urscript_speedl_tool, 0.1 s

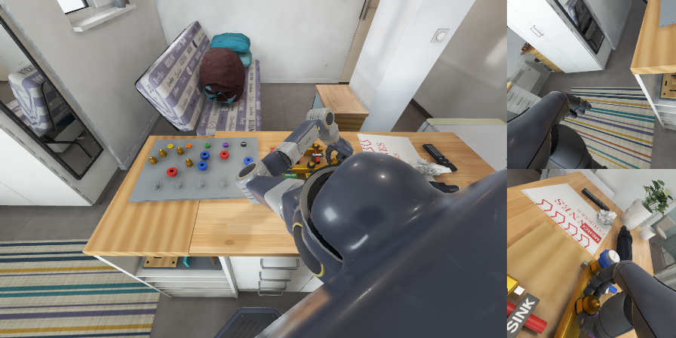R 329 562 548, 0 100 0, 100 0 -1, 25, tips 17 28 124, 24 67 125, 6 68 125, -10 42 56, -22 42 51. L -508 486 -37, 0 100 0, 71 0 -71, 96, tips 15 12 123, 21 -106 124, 4 -106 125, -13 -107 122, -28 -104 102. Base. Head -45 48. Camera 1551, 0 74 67, 100 0 0

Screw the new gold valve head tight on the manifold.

speedl(in_tool([-0.005, -0.006, 0.000, 0.03, 0.02, -1.83]), a=5) # right
rq_move(178) # right
set_thumb([0.002, -0.018, 0.002]) # right
set_index([-0.002, 0.018, 0.001]) # right
set_middle([-0.003, 0.014, 0.000]) # right
set_ring([0.000, 0.000, 0.000]) # right
set_little([0.000, 0.000, 0.000]) # right
speedl(in_tool([-0.005, 0.000, 0.002, 0.00, 0.00, 0.00]), a=5) # left
rq_move(0) # left
set_thumb([0.000, 0.000, 0.000]) # left
set_index([0.000, 0.000, 0.000]) # left
set_middle([0.000, 0.000, 0.000]) # left
set_ring([0.000, 0.000, 0.000]) # left
set_little([0.000, 0.000, 0.000]) # left
set_base([0.000, 0.000, 0.00])
set_head([0.00, 0.00])
